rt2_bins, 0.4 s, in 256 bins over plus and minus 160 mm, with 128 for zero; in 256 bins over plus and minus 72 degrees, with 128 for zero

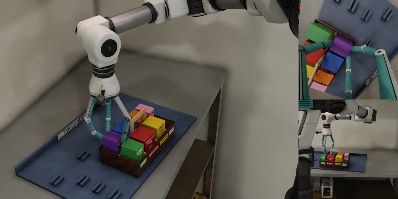R 485 -319 104, 1 1 -100, 81 -59 0, 45, tips 0 -53 200, 14 9 200, -14 9 199. Base. Camera 445 659 869, -7 -83 -55, -100 9 0

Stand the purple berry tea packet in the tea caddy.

0 128 128 128 128 128 128 177 128 128 127 132 129 128 125 129 128 128 128 128
